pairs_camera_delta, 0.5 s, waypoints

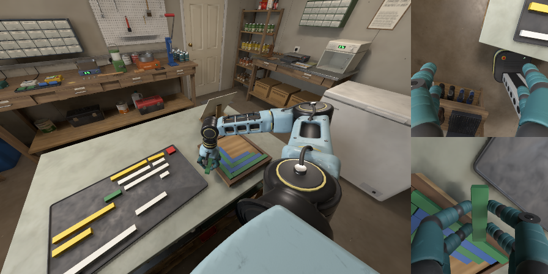R 17 130 654, -1 74 67, -98 -15 15, 16, tips 19 -16 130, 19 16 131, -19 16 131, -19 -17 130. L -529 335 94, 0 74 67, 68 -49 54, 112, tips 19 66 131, 19 -66 131, -19 -66 131, -19 66 131. Base. Head -47 42. Camera 615, 0 -74 -67

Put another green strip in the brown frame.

R: position x=+100 y=-67 z=+74 rotation rx=+0.6 ry=-24.8 rz=-22.7 grip=-15 thumb thumb_x=+0 thumb_y=+12 thumb_z=-5 index index_x=+0 index_y=-20 index_z=-9 middle middle_x=+0 middle_y=-17 middle_z=-8 ring ring_x=+0 ring_y=+18 ring_z=-7 | L: position x=+0 y=+0 z=+0 | base forward=+0 left=+0 turn_left=-0.1 | head pan=+0.8 tilt=+0.2
